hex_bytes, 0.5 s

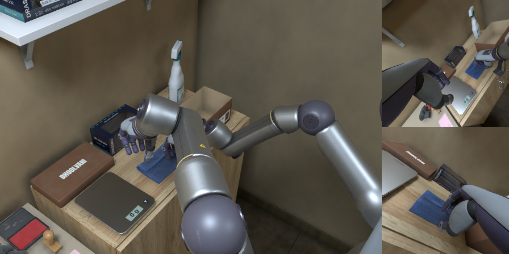R -28 951 940, -13 99 10, -77 -16 62, 27, tips 16 30 136, 24 73 138, 6 73 138, -14 74 134. L -104 701 715, 0 100 1, 54 1 -84, 27, tips 17 -30 137, 24 -73 138, 5 -74 138, -14 -73 134. Camera 1007, 2 65 76, 100 -3 0

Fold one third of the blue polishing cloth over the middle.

821806894800800800BED8008008008008008008008008008008008007FF7FF7FA800800800BE9800800800800800800800800800800800800
